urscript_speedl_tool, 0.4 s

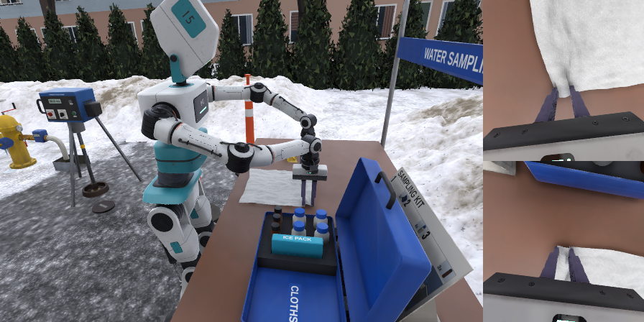R 241 653 988, 0 100 0, -98 0 20, 24. L 293 653 1274, 0 100 0, -98 0 20, 31. Base. Camera 667, -2 42 91, 100 5 0

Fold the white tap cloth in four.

speedl(in_tool([-0.001, 0.001, 0.000, 0.00, 0.00, 0.00]), a=5) # right
rq_move(231) # right
speedl(in_tool([0.000, -0.001, 0.000, -0.01, 0.00, 0.00]), a=5) # left
rq_move(218) # left
set_base([0.000, 0.000, 0.000])
